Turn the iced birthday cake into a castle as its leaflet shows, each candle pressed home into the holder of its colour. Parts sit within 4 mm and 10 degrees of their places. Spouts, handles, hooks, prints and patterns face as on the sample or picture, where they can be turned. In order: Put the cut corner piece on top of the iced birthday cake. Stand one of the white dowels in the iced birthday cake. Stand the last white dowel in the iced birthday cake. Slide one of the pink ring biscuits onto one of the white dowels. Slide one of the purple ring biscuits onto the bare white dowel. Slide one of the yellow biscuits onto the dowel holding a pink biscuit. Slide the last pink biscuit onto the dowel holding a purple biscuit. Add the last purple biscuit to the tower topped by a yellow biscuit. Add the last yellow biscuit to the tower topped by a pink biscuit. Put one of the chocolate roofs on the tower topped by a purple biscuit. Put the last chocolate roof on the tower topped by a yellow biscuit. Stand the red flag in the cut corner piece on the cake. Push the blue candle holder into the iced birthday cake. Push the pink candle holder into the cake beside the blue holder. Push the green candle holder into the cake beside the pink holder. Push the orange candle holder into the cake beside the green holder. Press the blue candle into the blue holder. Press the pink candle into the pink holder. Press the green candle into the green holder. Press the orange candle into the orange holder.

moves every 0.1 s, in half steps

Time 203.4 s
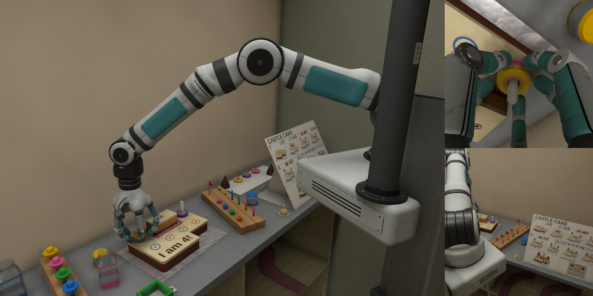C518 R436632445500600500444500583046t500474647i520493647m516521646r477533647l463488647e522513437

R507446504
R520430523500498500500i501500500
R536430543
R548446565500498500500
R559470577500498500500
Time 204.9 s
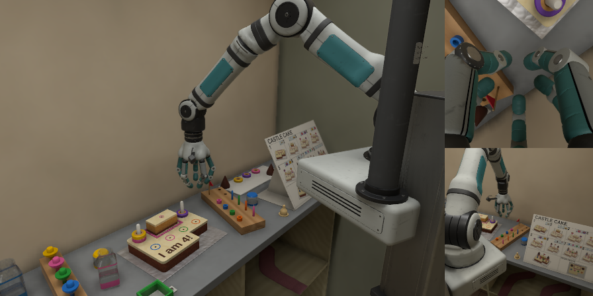C518 R476616501499600500439499579046t500474647i521493647m516522646r476533647l463488647e545487463

R563500584501496498500
R563500584
R563500584
R563500584500498500500
R563502584
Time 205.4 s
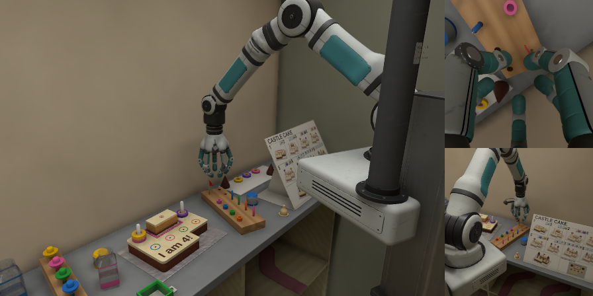C518 R493616525500600500437500578046t500474647i521493647m516522646r476533647l463488647e553488474

R565502585501498498500
R565500585503496499500
R563498584
R563500584500498500500
R563502584500498500500
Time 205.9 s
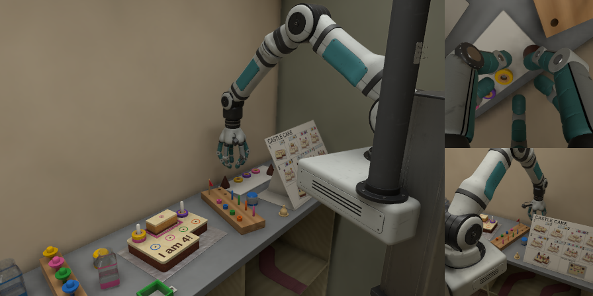C518 R510617549500600500435500576046t500474647i521493647m516522646r476533647l463488647e560492485

R563500584
R563500584502498501500
R565502585
R565506585501498498500
R562516581501496498500
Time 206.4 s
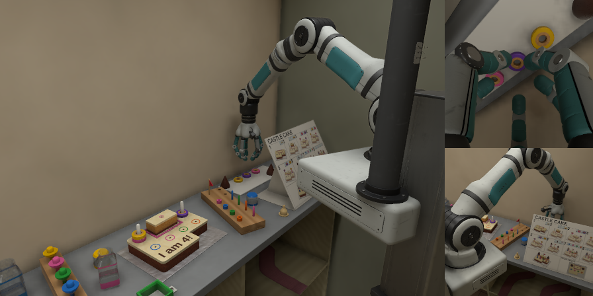C518 R527618572500600500434500575046t500474647i521493647m516522646r476533647l463488647e568500497

R559528577
R550548568502498501500
R542564555
R527564532
R512550513502498501500
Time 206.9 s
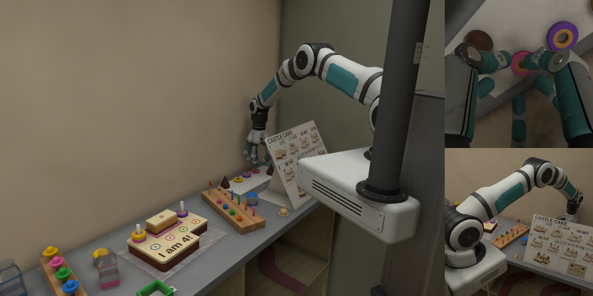C518 R539632589500600500432500574046t500474647i521493647m516522646r476533647l463488647e572517508

R504526502
hold
hold
Rt500508500i504499500m504506500r498502500l506502501
Rm504505500
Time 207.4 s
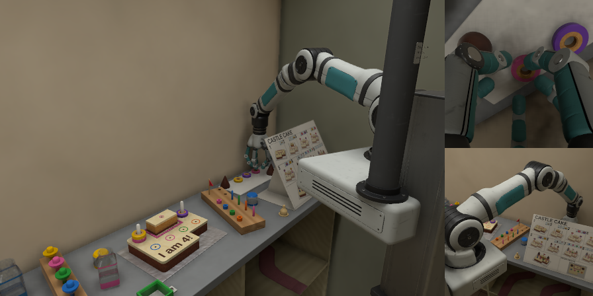C518 R539636589500600500432499573046t500476647i522493647m516523646r476533647l464488647e572520508

Ri503499500m504506500l506502501
Rm505507500l508503499
Rm505507500
Rm505507500
hold
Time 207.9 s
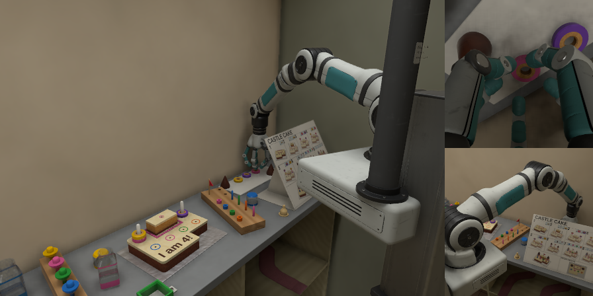C518 R539636589500600500432499573051t500482647i525492647m524532646r475535647l474492647e572520508

hold
Rl501500500
hold
hold
R502514496
R503528495
